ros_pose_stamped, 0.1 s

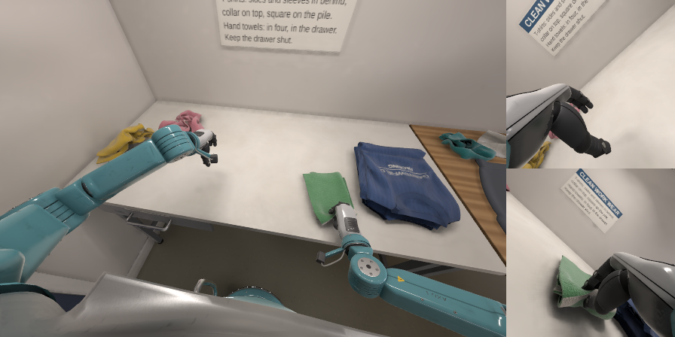R 433 -211 858, 58 0 -81, 81 -1 58, 2, tips 4 30 123, 21 44 123, 3 51 128. L 527 238 970, 21 1 -98, -97 -7 -21, 70, tips 15 -4 124, 21 -89 125, 4 -89 126. Base. Head 10 50. Camera 131 13 1397, 63 11 -77, 18 -98 0
right_pose: {position: {x: 0.4326, y: -0.2106, z: 0.8583}, orientation: {x: 0.676, y: 0.670, z: 0.216, w: 0.218}}
right_gripper: {position: 0.0022}
right_thumb: {thumb_x: 0.0043, thumb_y: 0.0303, thumb_z: 0.1232}
right_index: {index_x: 0.0209, index_y: 0.0436, index_z: 0.1233}
right_middle: {middle_x: 0.0028, middle_y: 0.0514, middle_z: 0.1277}
left_pose: {position: {x: 0.5274, y: 0.2382, z: 0.9705}, orientation: {x: -0.729, y: 0.677, z: -0.073, w: 0.078}}
left_gripper: {position: 0.0703}
left_thumb: {thumb_x: 0.0149, thumb_y: -0.0040, thumb_z: 0.1245}
left_index: {index_x: 0.0210, index_y: -0.0891, index_z: 0.1253}
left_middle: {middle_x: 0.0041, middle_y: -0.0895, middle_z: 0.1256}
base: {forward: 0.0000, left: 0.0000, turn_left: 0.000}
head: {pan: 0.176, tilt: 0.873}

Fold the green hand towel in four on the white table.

right_pose: {position: {x: 0.4310, y: -0.2105, z: 0.8571}, orientation: {x: 0.676, y: 0.670, z: 0.217, w: 0.219}}
right_gripper: {position: 0.0000}
right_thumb: {thumb_x: 0.0189, thumb_y: 0.0694, thumb_z: 0.1062}
right_index: {index_x: 0.0174, index_y: 0.0232, index_z: 0.1108}
right_middle: {middle_x: 0.0058, middle_y: 0.0340, middle_z: 0.1173}
left_pose: {position: {x: 0.5273, y: 0.2383, z: 0.9706}, orientation: {x: -0.729, y: 0.677, z: -0.073, w: 0.078}}
left_gripper: {position: 0.0705}
left_thumb: {thumb_x: 0.0150, thumb_y: -0.0039, thumb_z: 0.1245}
left_index: {index_x: 0.0210, index_y: -0.0893, index_z: 0.1253}
left_middle: {middle_x: 0.0041, middle_y: -0.0897, middle_z: 0.1257}
